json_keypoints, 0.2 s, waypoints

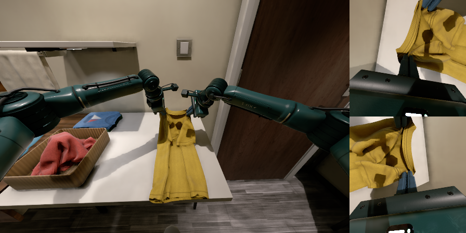R 625 -84 140, 57 33 -75, 78 6 62, 3. L 628 43 142, 46 -19 -87, -89 -9 -45, 2. Base. Head -1 31. Camera 119 -2 426, 85 -2 -52, -2 -100 0
{"right": {"points": [556.7, -123.5, 230.1, 615.9, -84.5, 132.6, 633.8, -83.2, 146.7]}, "left": {"points": [572.4, 65.3, 245.6, 618.1, 41.8, 136.6, 637.9, 43.9, 146.7]}, "base": [0.0, 0.0, 0.000], "head": [-0.020, 0.548]}

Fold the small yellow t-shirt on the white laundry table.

{"right": {"points": [556.6, -123.4, 229.9, 616.6, -84.4, 133.0, 632.9, -83.1, 145.8]}, "left": {"points": [573.2, 64.9, 245.8, 619.2, 41.8, 136.9, 636.9, 43.6, 145.8]}, "base": [-9.1, -0.4, 0.000]}
